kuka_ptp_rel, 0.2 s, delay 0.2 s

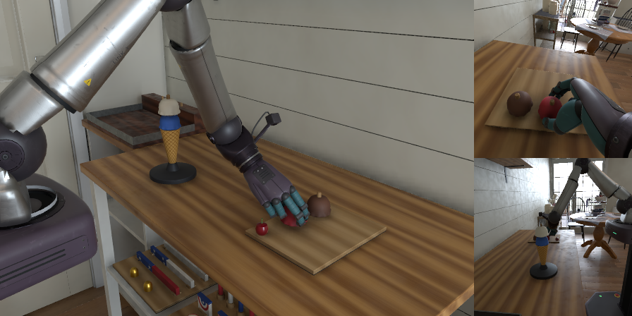R joints 19 49 19 103 94 -56 2, 554 -176 35, 44 -16 -88, -35 -94 0, 45, tips 15 17 124, 24 76 125, 6 79 125, -10 41 62, -21 40 56. Torso joints 683. Camera -143 -670 493, 68 64 -36, 69 -73 -1

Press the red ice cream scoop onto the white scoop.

PTP_REL {A1 -0.49, A2 -5.90, A3 2.71, A4 2.25, A5 3.45, A6 -1.34, A7 -4.15}
GRIP(31.0)
SET_thumb({thumb_x 1.1, thumb_y 0.2, thumb_z -0.8})
SET_ring({ring_x -0.5, ring_y 0.8, ring_z -1.5})
SET_little({little_x -0.4, little_y 0.3, little_z -1.4})
